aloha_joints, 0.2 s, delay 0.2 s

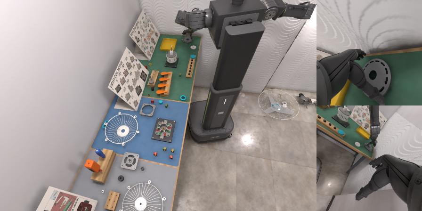R joints 11 77 -33 127 76 -45 -15, 382 -242 212, 0 0 -100, 58 82 0, 81, tips 13 -10 103, 18 89 104, 3 90 105, -11 90 102, -24 88 86. L joints 67 12 -118 55 36 -49 106, 615 124 30, 3 1 -100, -93 -36 -3, 81, tips 13 25 94, 18 -104 95, 3 -104 96, -11 -104 93, -24 -100 76. Torso joints 863. Base. Camera -930 515 1127, 57 1 -82, -12 -99 -9
[1.167, 0.215, -2.064, 0.964, 0.636, -0.854, 1.843, 1.00, 0.013, 0.025, 0.094, 0.018, -0.104, 0.095, 0.003, -0.104, 0.096, -0.011, -0.104, 0.093, -0.024, -0.100, 0.076, 0.189, 1.350, -0.572, 2.220, 1.327, -0.785, -0.266, 1.00, 0.013, -0.010, 0.103, 0.018, 0.089, 0.104, 0.003, 0.090, 0.105, -0.011, 0.090, 0.102, -0.024, 0.088, 0.086, 0.863, 0.000, 0.000, 0.000]

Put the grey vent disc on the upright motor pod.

[1.146, 0.212, -2.066, 0.946, 0.619, -0.840, 1.854, 1.00, 0.012, 0.025, 0.094, 0.018, -0.103, 0.095, 0.003, -0.104, 0.096, -0.011, -0.104, 0.093, -0.024, -0.101, 0.075, 0.189, 1.349, -0.572, 2.220, 1.327, -0.785, -0.266, 1.00, 0.013, -0.010, 0.103, 0.018, 0.089, 0.104, 0.003, 0.090, 0.105, -0.011, 0.090, 0.102, -0.024, 0.088, 0.086, 0.863, 0.000, 0.000, 0.000]
